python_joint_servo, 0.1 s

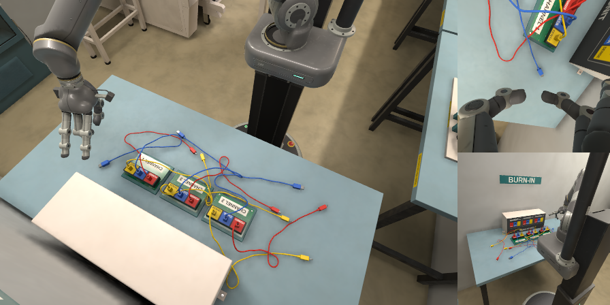R joints 58 50 15 84 -15 47 -80, 544 -460 157, 21 3 -98, 91 35 20, 26, tips 0 -26 158, 30 124 157, 0 24 160, -30 125 157. Torso joints 902. Base. Camera 778 136 839, -44 -20 -87, -43 90 1
arm.servo_j([1.006, 0.864, 0.263, 1.465, -0.255, 0.828, -1.399])
arm.gripper.move(0.026)
arm.move_thumb(0.000, -0.026, 0.158)
arm.move_index(0.030, 0.124, 0.157)
arm.move_middle(0.000, 0.024, 0.160)
arm.move_ring(-0.030, 0.125, 0.157)
torso.move(0.902)
base.move(0.000, 0.000, 0.000)

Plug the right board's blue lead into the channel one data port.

arm.servo_j([0.915, 0.883, 0.207, 1.415, -0.395, 0.876, -1.472])
arm.move_ring(-0.030, 0.126, 0.156)
